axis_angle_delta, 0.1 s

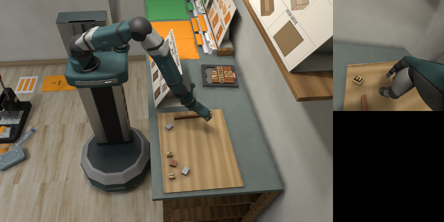R 261 591 82, -24 23 -94, 71 70 0, 21, tips 15 22 124, 15 72 125, 6 44 74. Base. Camera 1094 305 1172, -63 6 -77, 9 100 0

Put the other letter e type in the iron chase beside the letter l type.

position: -4.4 3.2 -1.4; rotation: 0.42 0.41 0.81 3.4; gripper: 2.0; thumb: 0.0 0.0 0.0; index: 0.0 0.0 0.0; middle: 0.0 0.0 0.0
base: 0.0 0.0 0.0
